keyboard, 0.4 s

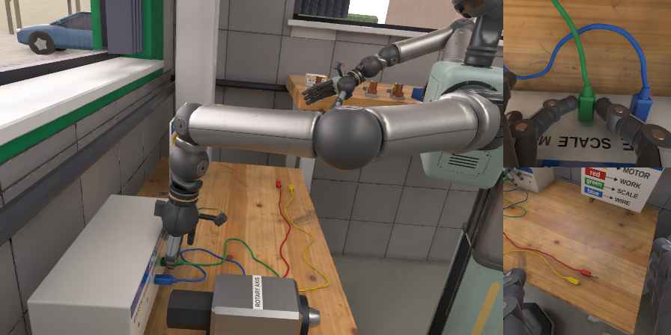R 264 236 1280, -75 58 -31, -45 -11 89, 126, tips 0 -75 145, 23 74 147, 0 74 147, -23 74 147. L -127 487 662, -12 99 2, -3 2 -100, 16, tips 0 17 143, 23 -78 145, 0 -17 146, -23 -78 145. Base. Camera 555, 3 37 93, 100 -9 0

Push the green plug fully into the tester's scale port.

L> d17 r37 w10 e2 z8 thumb 0 4 1 index 0 -12 -6 middle 0 -6 1 ring 0 -11 -6
